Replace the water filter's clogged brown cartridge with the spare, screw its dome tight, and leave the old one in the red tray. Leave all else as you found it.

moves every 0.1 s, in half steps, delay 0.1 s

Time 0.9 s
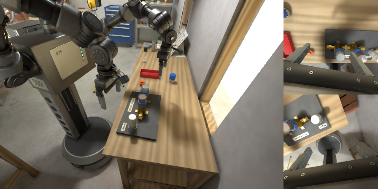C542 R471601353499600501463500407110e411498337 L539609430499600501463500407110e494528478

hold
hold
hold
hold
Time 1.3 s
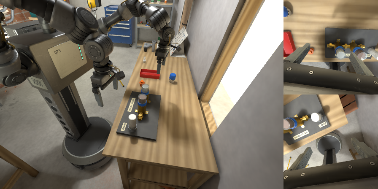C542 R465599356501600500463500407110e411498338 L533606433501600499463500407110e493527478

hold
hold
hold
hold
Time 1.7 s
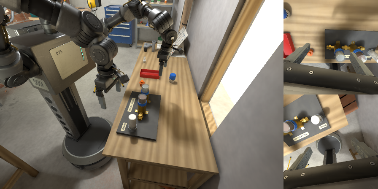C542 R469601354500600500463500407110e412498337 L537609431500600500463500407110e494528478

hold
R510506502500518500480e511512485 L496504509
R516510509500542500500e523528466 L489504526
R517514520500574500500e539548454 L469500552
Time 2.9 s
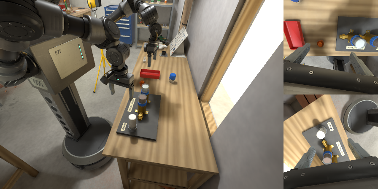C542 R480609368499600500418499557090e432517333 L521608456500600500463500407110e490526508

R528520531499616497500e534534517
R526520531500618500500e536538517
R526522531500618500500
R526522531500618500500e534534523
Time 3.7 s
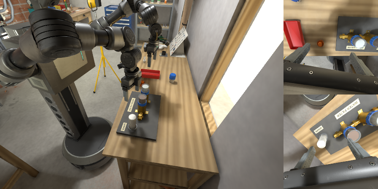C542 R492619381500600500569500573090e445533342 L521608456500600500463500407110e490526508

R527520529500618500500e522524535
R526520531498618499500e519520538
R526520531498618499500e520524541
R526522531500616500500e519528538
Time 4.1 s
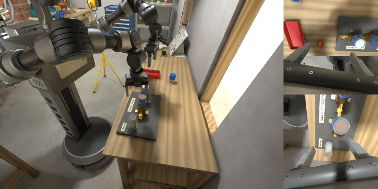C542 R498623387500600500600500494090e450538350 L521608456500600500463500407110e490526508

R526520531500616500500e516528539
R527522529500616500500e514524543
R525520528500612500500e513524542
R519514521501586498500e511524526
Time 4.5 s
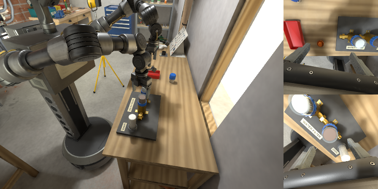C542 R503628393499600500563500422090e453543359 L521608456500600500463500407110e490526508

R513510514501560498500e507514520
R507504505500530500500
hold
hold
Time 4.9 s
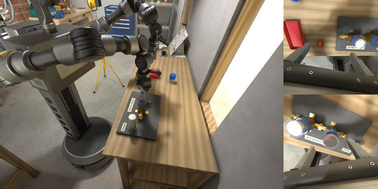C542 R505629395500600500539500408090e454545362 L521608456500600500463500407110e490526508

hold
R499510502500500500486
R500522500501500498500 L500500500
R500542500
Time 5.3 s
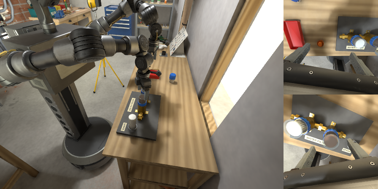C542 R505630395500600500539500408080e454546362 L521608456500600500463500407110e490526508

R500556500
R500566500
R502564501
R502550501
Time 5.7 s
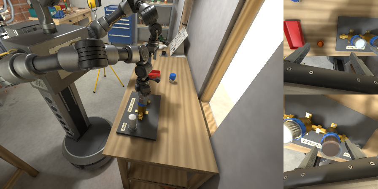C542 R505644395500600500539500408076e457556361 L521608456500600500463500407110e490526508

R500530500
R498514499
hold
hold
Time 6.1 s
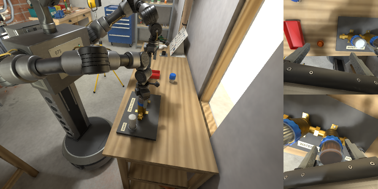C542 R505648395500600500539500408076e457559361 L521608456500600500463500407110e490526508

R500498500500500500471
hold
hold
hold
hold
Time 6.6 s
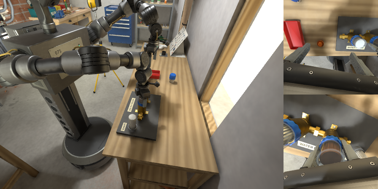C542 R505648395500600500539500408057e457558361 L521608456500600500463500407110e490526508

hold
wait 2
R500500500500484500500
R500500500500466500500
R500500500500444500500e496480509
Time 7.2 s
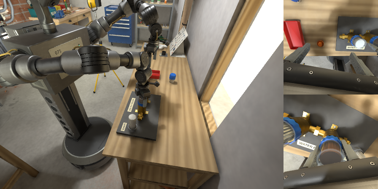C542 R505648395500600500549500413057e457558361 L521608456500600500463500407110e490526508

R500500500498424499500
R500500500498402499500e496482509
R500500500498388499500e498494504
R500500500498380499500
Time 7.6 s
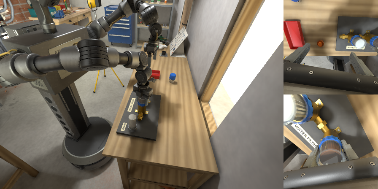C542 R505648395500600500588500452057e457555362 L521608456500600500463500407110e490526508

R500500500498378499500e498494504
R500500500499378497500e501500498
R500500500499380497500e501502498
R500500500499380497500e501502498
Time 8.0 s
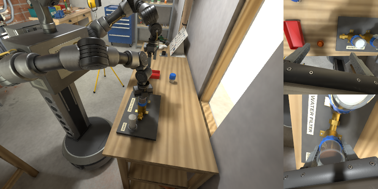C542 R505648395500600500593500538057e456554363 L521608456500600500463500407110e490526508

R500500500499380497500e501502498
R500500500501378498500e500500496
R500500500501378498500e499498497
R500500500501378498500e499496497
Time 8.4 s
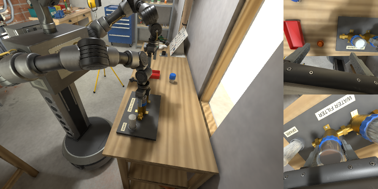C542 R505648395500600500519500598057e456554363 L521608456500600500463500407110e490526508

R500500500501380498500e500498496
R500500500501380498500e500498496
R500500500501380498500e500502494
R499500502501380498500e500502494
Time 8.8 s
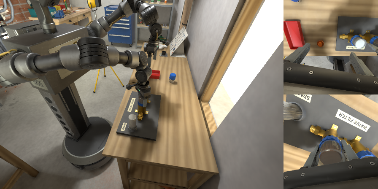C542 R505648395500600499437500577057e456554363 L521608456500600500463500407110e490526508

R499500502503378499500e500502494
R499500502503378499500e502502496
R499500502502378501500e500500496
R499500502502380501500e499498497
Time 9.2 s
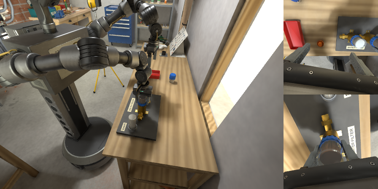C542 R505648395500600499400500500057e456554363 L521608456500600500463500407110e490526508

R499500502502386501510
R499500502502428501500
R499500502502474501500
hold
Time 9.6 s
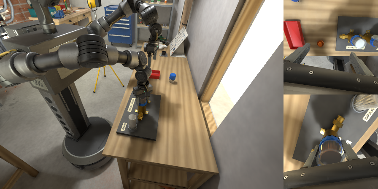C542 R505648396500600500414500448067e456552364 L521608456500600500463500407110e490526508

R501498498500500500500
hold
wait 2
R500500500500550500500
R500500500500600500500
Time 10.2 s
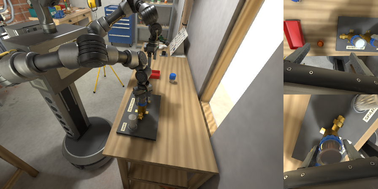C542 R505648395500600500413500451067e456552364 L521608456500600500463500407110e490526508

R498502499500622500500
R501500498500622500500
R501500498500624500500
R500500500500622500500
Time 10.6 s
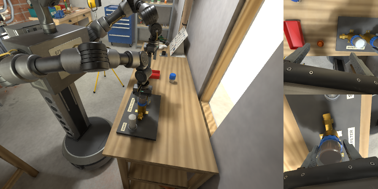C542 R506648395500600500407500536067e457559361 L521608456500600500463500407110e490526508

R498500499500620500500e502508496
R498500499500622500500e500500496
R500500500500622500500e500500500
R500500500500622500500e500502500
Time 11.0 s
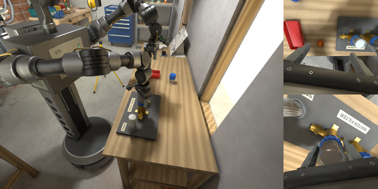C542 R505648395500600500470500595067e458560360 L521608456500600500463500407110e490526508

R499500502500622500500e499496502
R499500502500622500500e499498497
R500498500500622500500e500502500
R499498497500622500500e500500500
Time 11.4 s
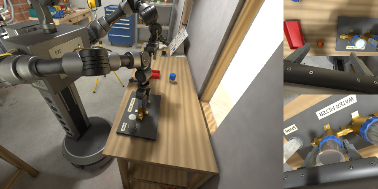C542 R505648395500600500556500583067e458560360 L521608456500600500463500407110e490526508

R498500499500622500500e500500500
R500500500500624500500e500500500
R500500500500622500500e500502500
R500500500500620500500e500502500
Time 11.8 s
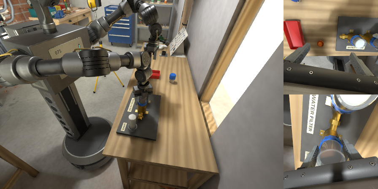C542 R505648395500600500598500519067e458560360 L521608456500600500463500407110e490526508

R499500502502622501500e500498500
R500500500502622501500e500498500
R498500499500622500500e500498500
R498500499500614500480e500500500
